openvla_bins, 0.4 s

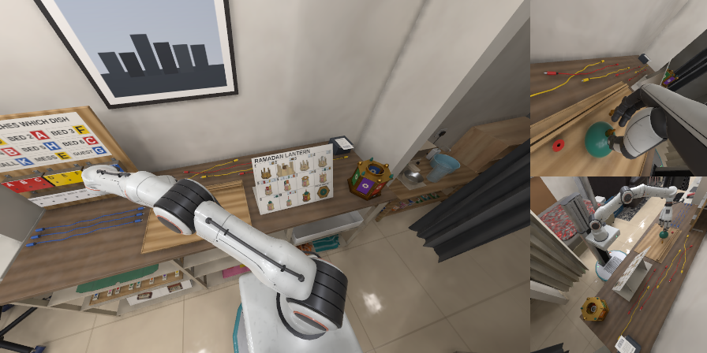R -432 108 836, 4 66 75, 82 -44 35, 30, tips 21 41 177, 34 92 178, 9 92 178, -14 57 94, -30 56 84. Base. Head -15 48. Camera 1596, 0 -67 -74

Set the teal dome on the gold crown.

128 142 143 128 128 128 33 128 133 128 128 123 128 128 122 128 128 128 128 128 128 128 128 128 128 128 128
